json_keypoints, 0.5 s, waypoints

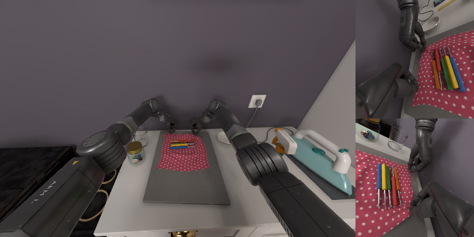R 710 -74 255, 0 -1 -100, 52 86 0, 0, tips 15 36 125, 17 51 125, 7 44 68, -10 40 61, -21 40 55. L 715 68 255, 0 1 -100, -55 83 1, 0, tips 15 -46 124, 16 -56 125, 6 -43 73, -10 -40 65, -21 -39 58. Base. Camera 144 3 706, 85 4 -52, 4 -100 -1
{"right": {"points": [709.6, -73.7, 375.4, 704.7, -83.0, 255.4, 715.1, -65.8, 255.3], "thumb": [15.1, 36.4, 125.4], "index": [16.6, 50.6, 125.4], "middle": [6.5, 43.9, 68.3], "ring": [-9.7, 40.1, 60.7], "little": [-20.8, 40.0, 54.6]}, "left": {"points": [714.8, 67.3, 374.9, 709.4, 76.7, 255.0, 720.4, 60.0, 254.8], "thumb": [15.1, -45.5, 123.8], "index": [16.1, -56.4, 125.0], "middle": [6.1, -43.3, 72.7], "ring": [-10.0, -40.3, 64.7], "little": [-21.2, -39.5, 58.2]}, "base": [0.0, 0.0, 0.000]}

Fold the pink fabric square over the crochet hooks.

{"right": {"points": [706.0, -76.3, 385.3, 700.9, -85.5, 265.3, 711.3, -68.2, 265.2], "thumb": [16.0, 51.8, 120.6], "index": [18.6, 37.9, 120.6], "middle": [6.5, 44.0, 63.4], "ring": [-9.7, 41.5, 57.0], "little": [-21.1, 40.7, 51.6]}, "left": {"points": [710.6, 70.4, 384.4, 705.0, 79.6, 264.5, 716.0, 62.9, 264.4], "thumb": [15.5, -50.9, 121.5], "index": [17.2, -50.3, 122.5], "middle": [6.2, -43.4, 67.1], "ring": [-9.8, -40.1, 59.1], "little": [-20.4, -39.5, 54.7]}, "base": [-0.1, 0.0, 0.000]}
